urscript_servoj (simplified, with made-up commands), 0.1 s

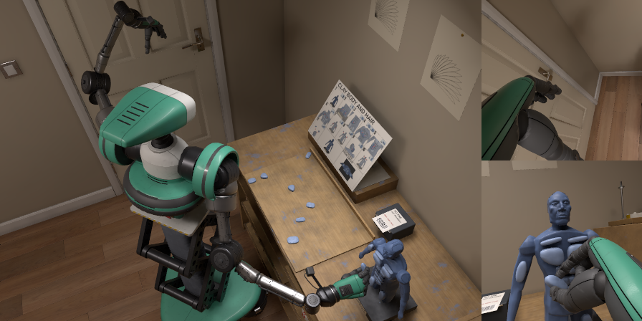R joints -31 10 89 78 127 -53 -51, 39 -737 214, 89 -18 -43, 14 -78 61, 5, tips 15 32 125, 16 59 125, 6 45 62, -10 42 56, -22 41 51. L joints 106 57 -46 96 79 -115 32, 431 306 629, 0 0 -100, -100 0 0, 96, tips 15 12 123, 21 -106 124, 4 -106 125, -13 -107 122, -28 -104 102. Torso joints 331. Base. Camera -758 -822 1633, 56 37 -74, 47 -88 -9
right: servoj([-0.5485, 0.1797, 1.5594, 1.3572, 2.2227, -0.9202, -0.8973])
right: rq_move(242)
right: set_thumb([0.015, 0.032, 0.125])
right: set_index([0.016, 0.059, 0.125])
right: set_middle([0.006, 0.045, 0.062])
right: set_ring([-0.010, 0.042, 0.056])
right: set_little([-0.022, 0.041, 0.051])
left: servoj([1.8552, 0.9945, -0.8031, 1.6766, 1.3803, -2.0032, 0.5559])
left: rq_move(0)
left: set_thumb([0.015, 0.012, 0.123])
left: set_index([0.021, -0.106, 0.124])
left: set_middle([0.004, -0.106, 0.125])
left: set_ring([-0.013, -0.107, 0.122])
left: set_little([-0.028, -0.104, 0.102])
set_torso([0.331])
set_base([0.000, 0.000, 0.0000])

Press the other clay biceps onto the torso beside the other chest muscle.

right: servoj([-0.4512, 0.2040, 1.6436, 1.2677, 2.2785, -0.8079, -0.8578])
right: rq_move(255)
right: set_thumb([0.016, 0.043, 0.121])
right: set_index([0.017, 0.049, 0.122])
right: set_ring([-0.010, 0.043, 0.056])
right: set_little([-0.021, 0.040, 0.052])
set_base([0.000, 0.000, 0.0003])
